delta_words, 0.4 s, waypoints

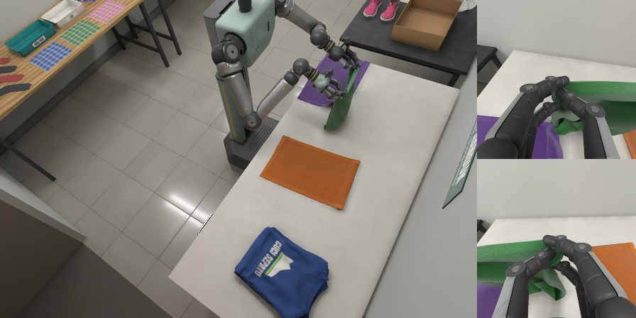R 331 1147 1038, 78 48 -41, -47 1 -88, 2, tips 0 -9 142, 23 -11 141, 0 11 149, -23 -7 142. L 431 1152 1229, 76 48 -44, -49 -2 -87, 1, tips 0 7 143, 23 10 141, 0 -11 148, -23 7 141. Base. Camera 2266, -12 84 53, 99 14 0

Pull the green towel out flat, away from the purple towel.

R left 10 up 112 near 10 tipnear 8 cw 4 tipright 14 close 2t500517491i500499500m500482492r500497499 L right 3 up 110 near 15 tipnear 8 cw 2 tipright 14 close 1t500482490i500500500m500518492r500500500 B500500500
